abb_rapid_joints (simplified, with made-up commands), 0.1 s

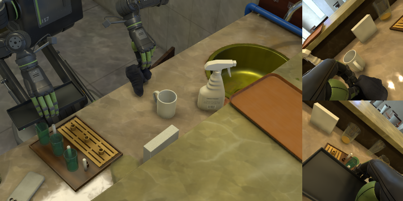R joints 83 70 -66 126 -115 89 -119, 443 -290 165, -1 0 -100, 99 -16 -1, 93, tips 15 -12 123, 21 98 126, 4 96 126, -12 96 122, -28 93 108. L joints 72 42 -66 123 46 -87 61, 482 108 124, 11 -2 -99, -98 19 -11, 3, tips 17 -44 124, 23 -65 124, 8 -60 126, -10 -43 56, -22 -42 51. Torso joints 257. Base. Camera 1336 -748 1153, -48 51 -71, 71 70 2
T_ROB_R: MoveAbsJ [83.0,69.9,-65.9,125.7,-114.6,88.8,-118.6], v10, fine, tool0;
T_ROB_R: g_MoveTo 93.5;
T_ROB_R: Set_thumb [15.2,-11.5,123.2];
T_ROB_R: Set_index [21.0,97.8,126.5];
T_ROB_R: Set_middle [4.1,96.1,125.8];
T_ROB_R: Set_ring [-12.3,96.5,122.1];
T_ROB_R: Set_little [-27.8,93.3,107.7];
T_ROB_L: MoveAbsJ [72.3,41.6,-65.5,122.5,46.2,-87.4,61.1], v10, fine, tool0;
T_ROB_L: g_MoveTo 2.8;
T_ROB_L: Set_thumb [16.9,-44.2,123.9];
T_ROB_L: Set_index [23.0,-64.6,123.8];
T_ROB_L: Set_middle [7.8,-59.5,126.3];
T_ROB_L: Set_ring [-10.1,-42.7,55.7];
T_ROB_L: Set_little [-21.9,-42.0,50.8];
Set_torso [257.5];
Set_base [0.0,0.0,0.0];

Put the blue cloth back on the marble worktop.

T_ROB_R: MoveAbsJ [83.0,62.6,-67.3,126.3,-117.6,92.6,-112.3], v300, fine, tool0;
T_ROB_R: g_MoveTo 78.5;
T_ROB_R: Set_thumb [14.0,2.4,126.3];
T_ROB_R: Set_index [21.2,93.3,127.4];
T_ROB_R: Set_middle [4.2,88.2,125.9];
T_ROB_R: Set_ring [-12.0,94.6,122.3];
T_ROB_R: Set_little [-27.8,93.4,107.9];
T_ROB_L: MoveAbsJ [72.7,46.8,-65.1,119.3,49.1,-85.8,59.3], v300, fine, tool0;
T_ROB_L: g_MoveTo 0.0;
T_ROB_L: Set_thumb [20.6,-81.3,100.9];
T_ROB_L: Set_index [21.5,-52.3,119.7];
T_ROB_L: Set_middle [4.5,-36.0,113.9];
T_ROB_L: Set_ring [-10.6,-42.1,56.0];
T_ROB_L: Set_little [-21.5,-42.0,50.9];
